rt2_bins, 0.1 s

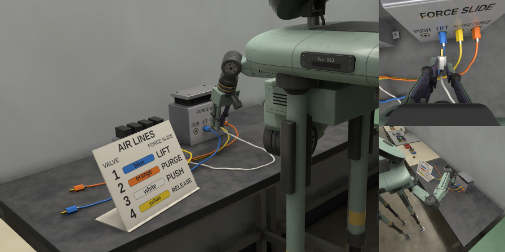R 672 -153 97, 38 -5 -92, -13 -99 0, 18. Base. Camera -536 954 593, 75 -60 -29, -64 -77 -7

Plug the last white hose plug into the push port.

0 132 135 124 129 138 134 254 128 128 128
